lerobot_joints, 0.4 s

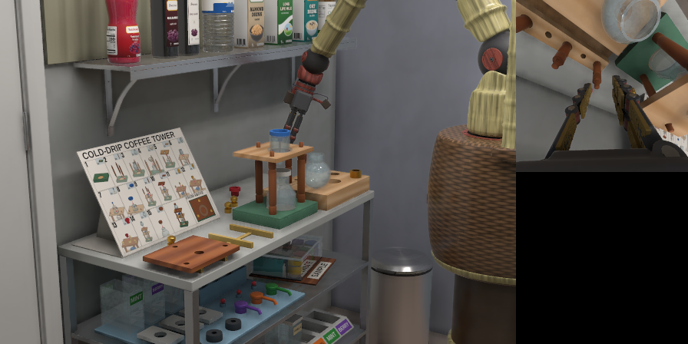R joints 19 32 31 79 35 29 -80, 707 -147 174, 29 20 -94, -52 85 2, 39. Torso joints 275. Base. Camera -282 1963 657, 44 -87 -24, -89 -45 0
{"j1.pos": 18.8, "j2.pos": 32.0, "j3.pos": 30.9, "j4.pos": 79.3, "j5.pos": 35.2, "j6.pos": 29.2, "j7.pos": -79.8, "grip.pos": 29, "t1.pos": 275.0, "forward.pos": 0.0, "left.pos": 0.0, "turn_left.pos": 0.0}

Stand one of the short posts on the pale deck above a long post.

{"j1.pos": 18.5, "j2.pos": 38.0, "j3.pos": 31.3, "j4.pos": 74.2, "j5.pos": 35.5, "j6.pos": 27.9, "j7.pos": -81.8, "grip.pos": 29, "t1.pos": 275.0, "forward.pos": -0.1, "left.pos": -0.1, "turn_left.pos": 0.0}
